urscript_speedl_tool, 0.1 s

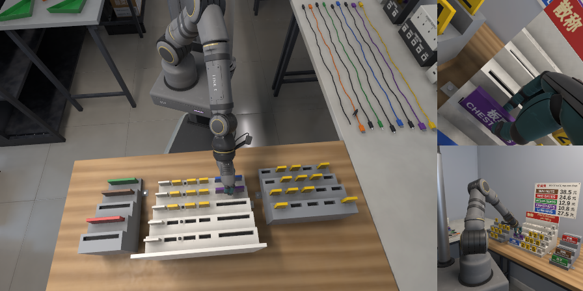R 24 723 219, 0 99 -16, 4 -16 -99, 8, tips 13 25 105, 13 55 106, 5 37 56. Base. Camera 1625, -1 89 46, 100 1 0

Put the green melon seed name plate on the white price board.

speedl(in_tool([0.000, 0.000, 0.000, 0.00, 0.00, 0.00]), a=5)
rq_move(226)
set_thumb([0.000, 0.000, 0.000])
set_index([0.000, 0.000, 0.000])
set_middle([0.000, 0.005, 0.014])
set_base([0.000, 0.000, 0.00])
